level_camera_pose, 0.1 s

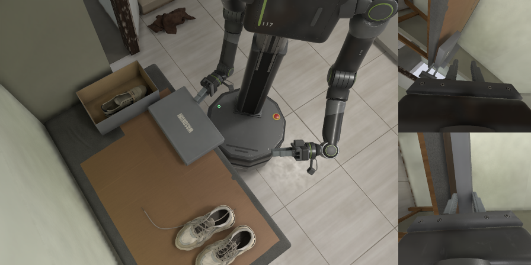R 11 1327 707, -64 11 -76, -9 -99 -7, 34. L 320 1231 426, -99 12 -1, -9 -82 -56, 30. Camera 1381, 1 92 38, 100 -2 0
R503832427436511424491401493034 L580808356401512499491418444030

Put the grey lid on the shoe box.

R501831424436509424492400495029 L580808357
